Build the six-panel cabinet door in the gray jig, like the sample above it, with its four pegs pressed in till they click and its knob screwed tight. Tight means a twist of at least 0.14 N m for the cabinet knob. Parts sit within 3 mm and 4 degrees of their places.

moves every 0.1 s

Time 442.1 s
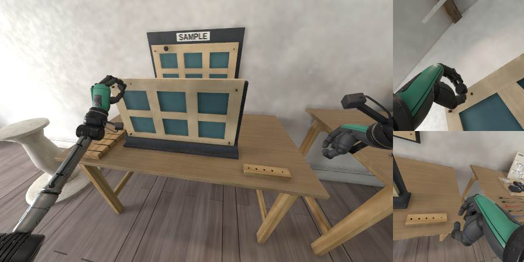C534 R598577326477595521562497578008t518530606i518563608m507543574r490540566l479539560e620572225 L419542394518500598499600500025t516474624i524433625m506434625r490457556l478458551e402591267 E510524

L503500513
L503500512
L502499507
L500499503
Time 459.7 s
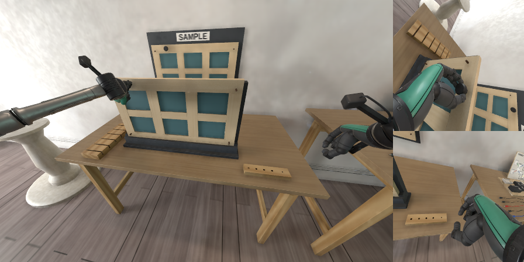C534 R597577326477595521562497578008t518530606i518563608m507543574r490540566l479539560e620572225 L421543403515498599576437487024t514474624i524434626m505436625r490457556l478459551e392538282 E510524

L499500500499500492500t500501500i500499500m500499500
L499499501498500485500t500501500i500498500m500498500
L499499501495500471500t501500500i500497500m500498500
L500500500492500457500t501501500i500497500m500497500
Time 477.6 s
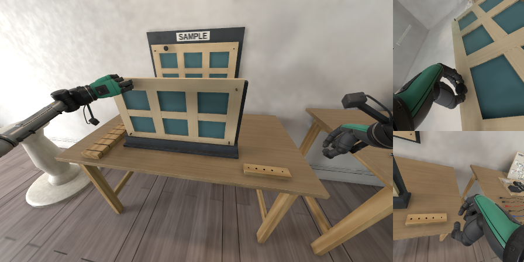C534 R597577326477595521562497578008t518530606i518563608m507543574r490540566l479539560e620572225 L421543403520502598403517519022t514473624i526435626m505436625r490459557l478459552e390553279 E510524

L501501501505500532500i495521493r500499499l500499499
L501501501505500533500
L501501501505500533500
L501501501505500533500r500499499
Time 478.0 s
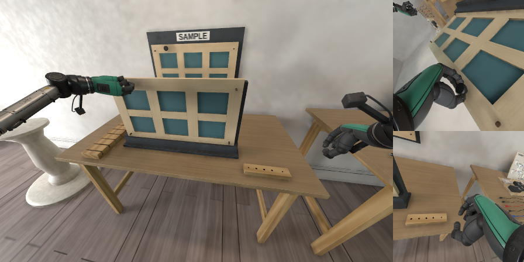C534 R597577326477595521562497578008t518530606i518563608m507543574r490540566l479539560e620572225 L421543403518503598407467518022t514473625i525435626m505436625r490458556l478458551e389546279 E510524

L501501501505500533500
L501501501505500533500
L500502501505500533500
L500502501505500533500
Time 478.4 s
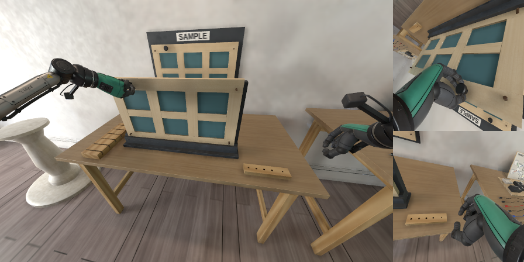C534 R597577326477595521562497578008t518530606i518563608m507543574r490540566l479539560e620572225 L421543403516503599435425513022t515473625i525435626m505437625r490457556l478458551e389541279 E510524

L500501501505500533500e501488500
L500501501505500532500
L500501501506500532500
L499501501506500533500
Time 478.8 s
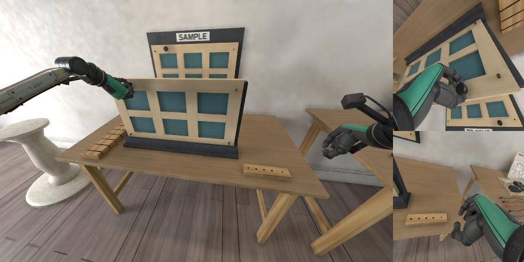C534 R597577326477595521562497578008t518530606i518563608m507543574r490540566l479539560e620572225 L421543403515501599479402505022t516473625i525435626m505437624r490457556l478458551e389537279 E510524

L499501501505499533500m501513494
L499501501505499533500
L499501501506500533500
L499501501506500532500e503494503
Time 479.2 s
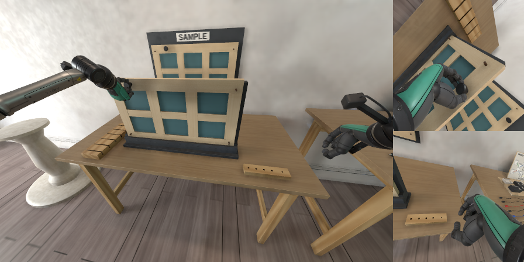C534 R597577326477595521562497578008t518530606i518563608m507543574r490540566l479539560e620572225 L421543403515500599528404495022t516474625i525435626m506437625r490457556l478458551e390536280 E510524

L499500501506499532500
L499500501506499533500
L499500501506500533500i495522491
L500499501505500530500
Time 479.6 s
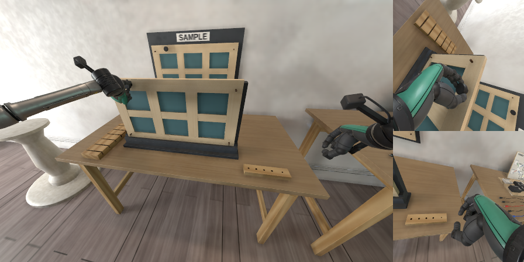C534 R597577326477595521562497578008t518530606i518563608m507543574r490540566l479539560e620572225 L421544404515498599566426488022t516473625i525435626m506437625r490457556l478458551e391535281 E510524

L500499500503499518500
hold
L500499501501500501500t502465486i497523492
hold
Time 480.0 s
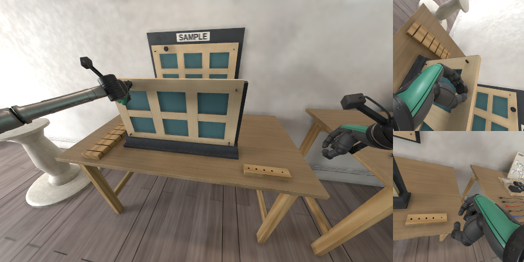C534 R598577326477595521562497578008t518530606i518563608m507543574r490540566l479539560e620572225 L421544403515497599577438487023t517473625i524434626m506437624r490457556l478458551e392536282 E510524

L500499500500500500500
Lt501473491i497517494m500510496
L499498501499500498500t500491498i499506499m500503499
L498498501499500495500t500501500i500499500m500499500
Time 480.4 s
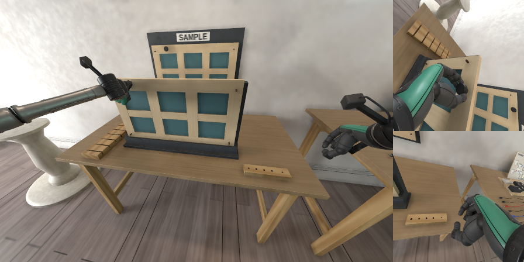C534 R598577326477595521562497578008t518530606i518563608m507543574r490540566l479539560e620572225 L421544403515498599576436487024t517474625i524434627m506436625r490457556l478458551e392536282 E510524

L498498501498500491500m500499500
L499498501497500486500t501501500i499498500m500499500
L499499501495500471500t501501500i499498500m500498500
L499499500492500456500t501504500i499494500m500495500r500501502l500501501
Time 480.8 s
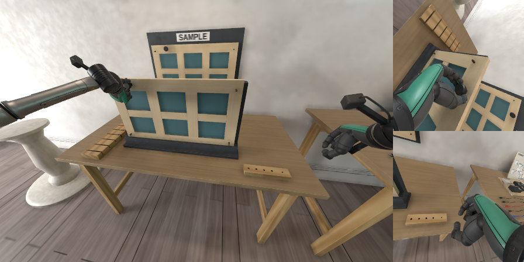C534 R598577326477595521562497578008t518530606i518563608m507543574r490540566l479539560e620572225 L421543404514499599551414492030t517477625i524431627m506433625r490457556l478458551e391536281 E510524

L500499500491500450500t500508499i500491499m500489500r500503503
L501499500491500448500t499507499i500494499r500502506l501502505e496500495
L501500500491501448500t498503500m500495500r500501504l501501503
L500499499491501448500t499499500r500500503l501502504
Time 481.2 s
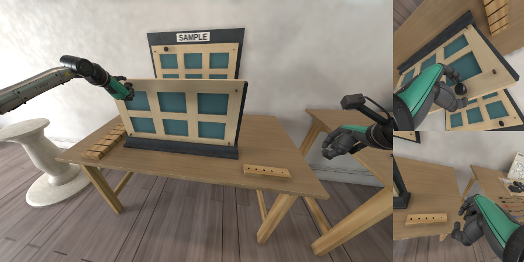C534 R598578326477595521562497578008t518530606i518563608m507543574r490540566l479539560e620572225 L421544404514502599477403506045t516483624i523424626m506423625r490460561l479460555e390536280 E510524

L499500499491501448500t499498500m500501500r500499504l501502503
L499499500491501448500
L500499500491501448500i500501500r500500502l500500502
L500499500491500448500r500500502
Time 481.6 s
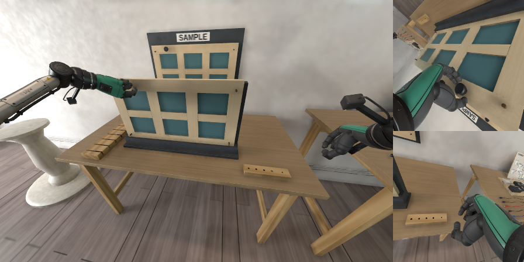C534 R598578326477595521562497578008t518530606i518563608m507543574r490540566l479539560e620572225 L421544404517505598416449517042t515482624i523425626m506424625r490459565l479462558e389542280 E510524

L500499500491500448500
L500500500492500448500l500499501
L499501500492500448500
L499500500492500448500
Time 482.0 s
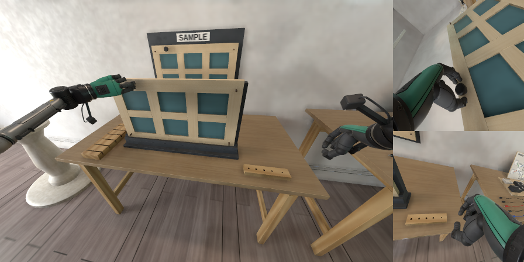C534 R598578326477595521562497578008t518530606i518563608m507543574r490540566l479539560e620572225 L421543404520504598405525518042t515482624i523425626m506424625r490459566l479461559e390552279 E510524

L499500500492500448500e503528497
L500501500492500448500
L500501500492500448500
L500501500491500448500
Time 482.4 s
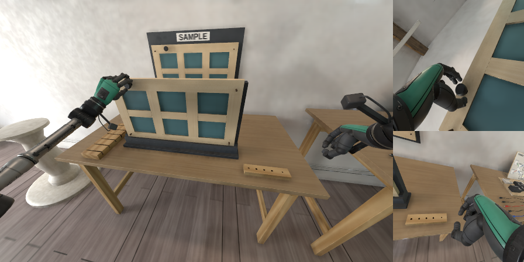C534 R598577326477595521562497578008t518530606i518563608m507543574r490540566l479539560e620572225 L421543404522501597450586510042t515482624i523425626m506424625r490459566l479461559e392565277 E510524

L500501501491500448500
L500501500492499450500t500498500i500503500m500502500
L499502500494499463500t500496500i500506500m500505500
L499502499496500479500t500496500
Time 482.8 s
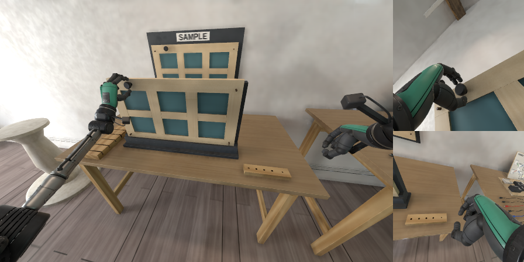C534 R597577326477595521562497578008t518530606i518563608m507543574r490540566l479539560e620572225 L420543404522499598509600499036t515479624i523429626m506428625r490459566l479461559e402582276 E510524

L500501499498500491500t500496500i500506500m501505500
L500501500500499497500t500496500i500506500m501504500
Lt500496500i500506500m500505500
L500500500500500500500t500496500i500501499m500505500
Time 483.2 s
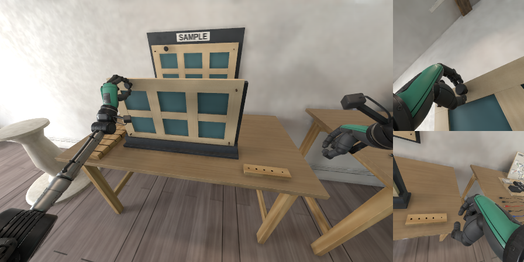C534 R598577326477595521562497578008t518530606i518563608m507543574r490540566l479539560e620572225 L420543404521498598514599499028t515476624i524434626m506433625r490459566l479461559e405585276 E510524

Lt500501500i500500499m500505500
Lt500499500i500503499m500501500
L500500500500500501500t501487497i499510498m499505498r500500499l500500499
L501500500501500507500t502476493i498515497m499510496r500500497l500500497
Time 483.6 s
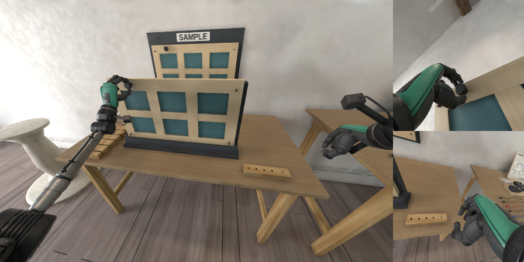C534 R598577326477595521562497578008t518530606i518563608m507543574r490540566l479539560e620572225 L420543404522499598512599498025t515475624i524434626m506435625r490459566l479461559e404585276 E510524

L501500500503500515500t502475492i498514496m500511495l501500497
L501500499505500523500t502475492i498515495m500511495r499500497
L500500499506500530500t502472490i498517494m500512494r499500497l501499498
L501500500505500533500t501469488i497518493m499513494l500500498
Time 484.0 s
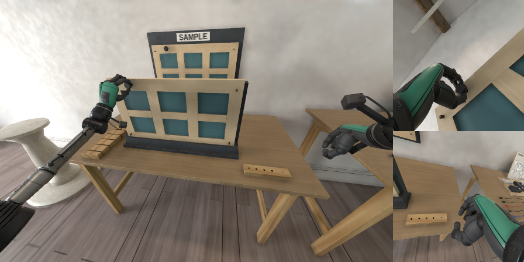C534 R598577326477595521562497578008t518530606i518563608m507543574r490540566l479539560e621572225 L421543404522499598475597506023t518474624i524434626m506436624r490459562l479460555e397576276 E510524

L501500500505500531500t500468487i497520493r500500497l500500498
L500501500504500524500l500500498
L500500500500500499500t497469488r500499497l500499498
hold
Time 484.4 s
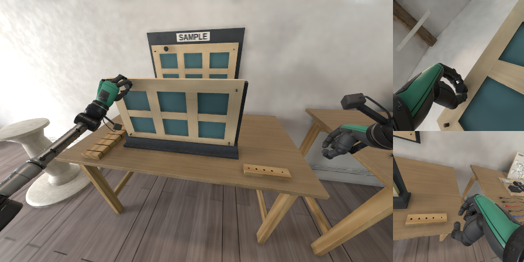C534 R598577326477595521562497578008t518530606i518563608m507543574r490540566l479539560e620572225 L421543404522500598459591509022t518473624i525434626m505436624r490459559l478460553e394569277 E510524

hold
L501499500t498469488m501513494r500499498l500499498
hold
hold
L501500500500500504500
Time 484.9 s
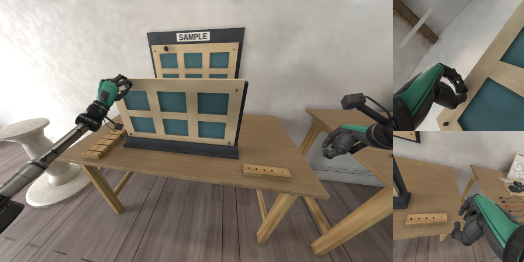C534 R598577326477595521562497578008t518530606i518563608m507543574r490540566l479539560e620572225 L421543404521500598460591509023t518473624i525434626m505436624r490458556l478459551e394570277 E510524

L501500499501501508500
L501500499501501511500t496469488m500513495r500499499l500499500
L501500500502500512500
L501500500502500509500
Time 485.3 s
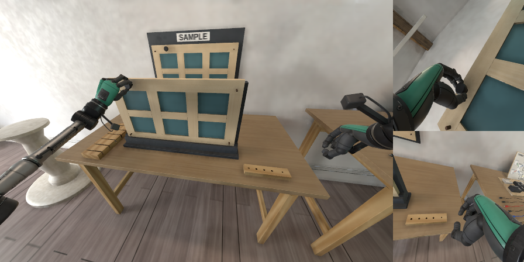C534 R598577326477595521562497578008t518530606i518563608m507543574r490540566l479539560e620572225 L421543404522501598448585511022t518473624i525434626m505437624r490457556l478458551e393567277 E510524

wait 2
Lt496479493i498513496m501508496
Lt499495499i499503499m500502499
Lt500501500i500499500m500499500
Lt499501500i500499500m500499500
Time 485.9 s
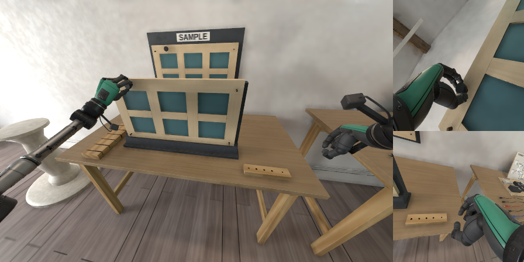C534 R598577326477595521562497578008t518530606i518563608m507543574r490540566l479539560e620572225 L421543403522501598445583512026t520475624i524432626m505436625r490457556l478458551e393566277 E510524

Lt499502500i500499500m500498500
Lt499502500i500498500m500498500
Lt499506500i500494500m500494500r500501502l500501501
Lt498510500i500489500m501486500r500503503l501503503
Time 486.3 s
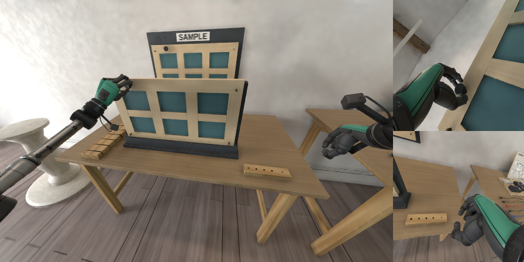C534 R598577326477595521562497578008t518530606i518563608m507543574r490540566l479539560e620572225 L421543403522501597445583512035t518479624i524428626m505430625r490458557l478459551e393566277 E510524

Lt497509500r500502506l501502506
Lm501493500r500501504l501502505
Lt498501500i499499499l500500502
Lt499500500r500500502l500500502
L499500498
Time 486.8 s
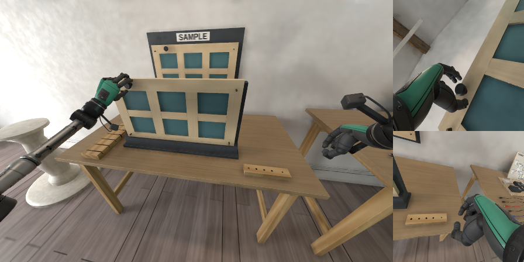C534 R598577326477595521562497578008t518530606i518563608m507543574r490540566l479539560e620572225 L421543403522501597445583512050t515486624i524421625m506420625r490460562l478461556e393566277 E510524

L498500492r500500502
L497500484r500500502l501500502
L495499477r500500502
L492499472r500500502
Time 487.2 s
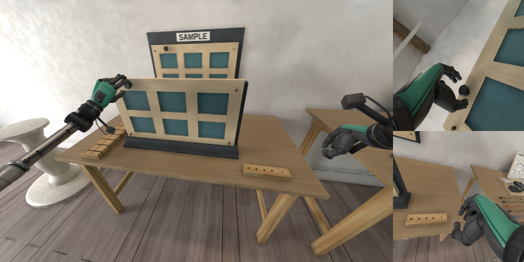C534 R598577326477595521562497578008t518530606i518563608m507543574r490540566l479539560e620572225 L420544397522501598445583512050t515486624i523421625m506420625r490460565l479461559e388566271 E510524

L488499468
L486499466
L485499465
L487499468e480461471
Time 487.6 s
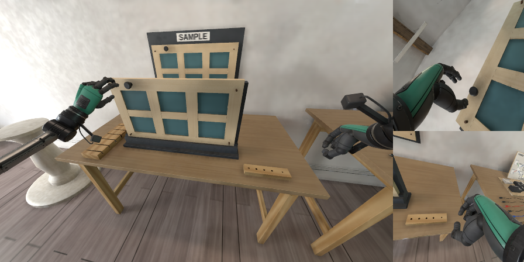C534 R598577326477595521562497578008t518530606i518563608m507543574r490540566l479539560e620572225 L413543383522501598445583511050t515486624i523421625m506420625r490460566l479461559e379561257 E510524

L491499477e486454482
L495498488
L498499495
hold
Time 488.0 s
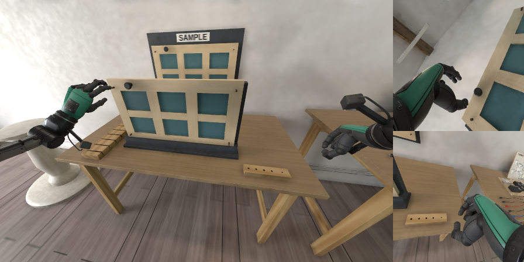C534 R598578326477595521562497578008t518530606i518563608m507543574r490540566l479539560e620572225 L411543376522501598445583512050t515486624i523421625m506420625r490460566l479461559e375546252 E510524

hold
hold
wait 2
L499500500
L499500499
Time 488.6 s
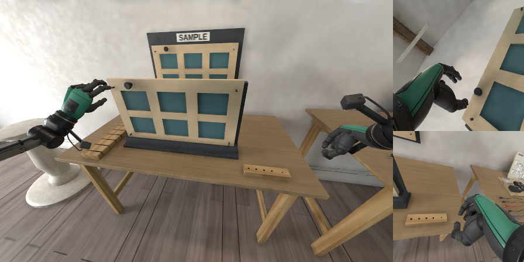C534 R598577326477595521562497578008t518530606i518563608m507543574r490540566l479539560e620572225 L411543376522501598445583512050t515486624i523421625m506420625r490460566l479461559e375546252 E510524

hold
hold
hold
hold
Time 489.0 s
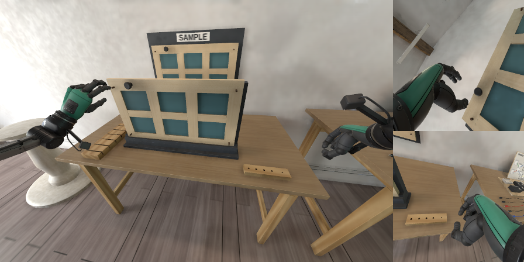C534 R598577326477595521562497578008t518530606i518563608m507543574r490540566l479539560e620572225 L411543376522501598445583512050t515486624i523421625m506420625r490460566l479461559e375545252 E510524

hold
hold
hold
hold
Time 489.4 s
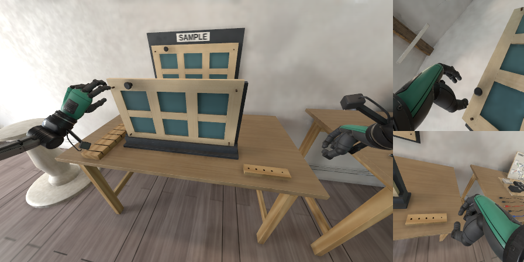C534 R598577326477595521562497578008t518530606i518563608m507543574r490540566l479539560e620572225 L411543376522501598445583512050t515486624i523421625m506420625r490460566l479461559e375545252 E510524

hold
hold
hold
hold
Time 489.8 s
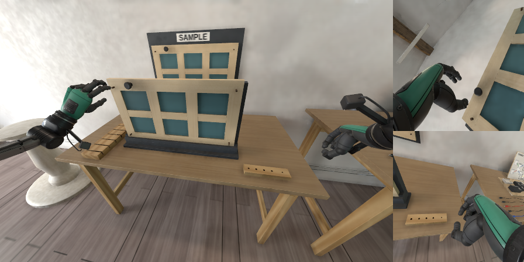C534 R598577326477595521562497578008t518530606i518563608m507543574r490540566l479539560e620572225 L411543376522501598445583512050t515486624i523421625m506420625r490460566l479461559e375545252 E510524

done
